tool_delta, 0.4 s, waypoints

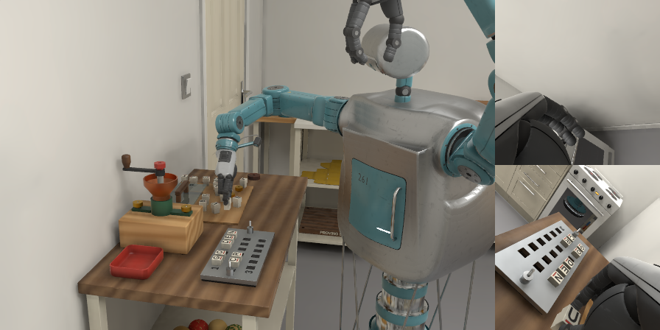R -55 523 1340, 0 100 0, -19 0 -98, 8, tips 15 31 124, 16 65 125, 7 44 64. L 194 65 778, 0 100 0, 88 0 47, 45, tips 15 -17 124, 21 -77 125, 4 -77 125. Base. Camera 1471, 0 30 95, 100 -1 0

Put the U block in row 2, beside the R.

R508541498500501535492t502513496i501488497m500501498 L500500500500500500501t500500500i500500500m500500500 B500500500
